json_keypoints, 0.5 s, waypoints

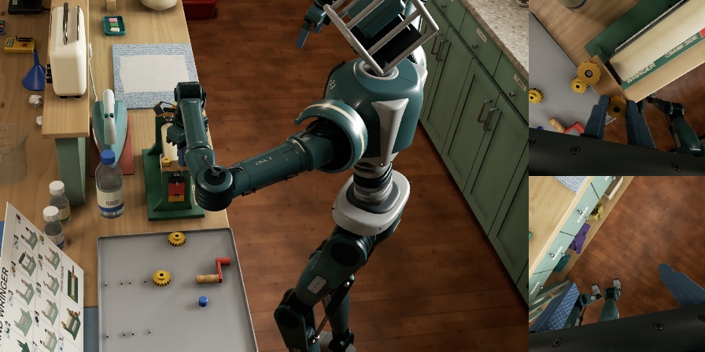R 356 -288 1193, 26 1 -96, 0 -100 -1, 110. L 408 299 1065, 1 1 -100, -13 -99 -1, 24. Base. Camera -415 1521 2286, 33 -68 -65, -86 -50 9
{"right": {"points": [324.9, -289.7, 1308.6, 356.4, -223.5, 1193.5, 356.5, -353.5, 1192.1]}, "left": {"points": [406.6, 298.3, 1184.9, 404.7, 277.2, 1064.7, 410.4, 320.9, 1065.1]}, "base": [0.0, 0.0, 0.000]}

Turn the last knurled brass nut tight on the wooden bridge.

{"right": {"points": [325.2, -289.7, 1308.6, 356.7, -223.4, 1193.5, 356.8, -353.4, 1192.1]}, "left": {"points": [406.1, 297.3, 1184.6, 413.3, 269.9, 1064.3, 401.6, 327.7, 1064.9]}, "base": [-0.2, 0.0, 0.000]}
